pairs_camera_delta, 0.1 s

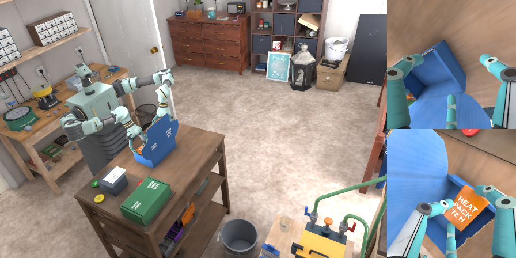R -295 108 1735, 51 82 27, -65 15 74, 64, tips 0 -4 144, 49 27 147, -53 29 147. L -191 -8 1894, -1 90 43, 59 -34 73, 114, tips 0 65 147, 56 -32 146, -56 -32 147. Base. Camera 2053, -13 -79 -60

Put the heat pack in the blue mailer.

R: position x=+45 y=-36 z=+41 rotation rx=+0.1 ry=+0.0 rz=-0.3 grip=-15 thumb thumb_x=+0 thumb_y=+0 thumb_z=+0 index index_x=-8 index_y=-1 index_z=+0 middle middle_x=+7 middle_y=-1 middle_z=+0 | L: position x=+0 y=+0 z=+0 grip=+1 thumb thumb_x=+0 thumb_y=+0 thumb_z=+0 index index_x=+0 index_y=+0 index_z=+0 middle middle_x=+0 middle_y=+0 middle_z=+0 | base forward=+0 left=+0 turn_left=+0.0
